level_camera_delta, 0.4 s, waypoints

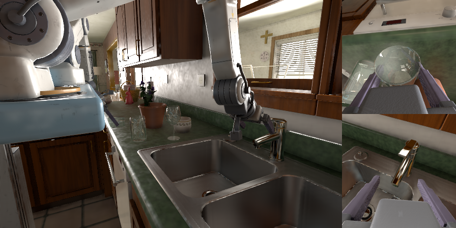R 278 178 592, 57 56 60, 72 0 -69, 80. L -310 258 1000, 53 85 7, -34 13 93, 66. Camera 503, 0 21 98, 100 2 0

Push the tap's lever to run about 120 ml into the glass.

R500500500 L559411480470452488490
